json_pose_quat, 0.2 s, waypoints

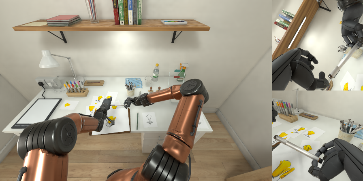R 477 -368 117, 31 62 -73, 82 -55 -12, 2, tips 14 27 90, 16 44 92, 5 38 53, -9 36 47. L 525 -283 184, 53 -49 -69, -30 66 -69, 15, tips 14 -20 90, 14 -59 92, 5 -36 62, -8 -34 56. Camera 39 -59 769, 52 -52 -68, -71 -71 0
{"right": {"position": [0.477, -0.368, 0.117], "rotation": [0.222, -0.830, -0.417, -0.296], "gripper": 0.002, "thumb": [0.014, 0.027, 0.090], "index": [0.016, 0.044, 0.092], "middle": [0.005, 0.038, 0.053], "ring": [-0.009, 0.036, 0.047]}, "left": {"position": [0.525, -0.283, 0.184], "rotation": [0.207, -0.244, 0.888, -0.331], "gripper": 0.015, "thumb": [0.014, -0.020, 0.090], "index": [0.014, -0.059, 0.092], "middle": [0.005, -0.036, 0.062], "ring": [-0.008, -0.034, 0.056]}}

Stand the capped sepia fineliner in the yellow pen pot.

{"right": {"gripper": 0.000, "thumb": [0.014, 0.030, 0.088], "index": [0.017, 0.039, 0.089]}, "left": {"position": [0.529, -0.277, 0.187], "rotation": [0.193, -0.225, 0.898, -0.325], "ring": [-0.008, -0.034, 0.055]}}
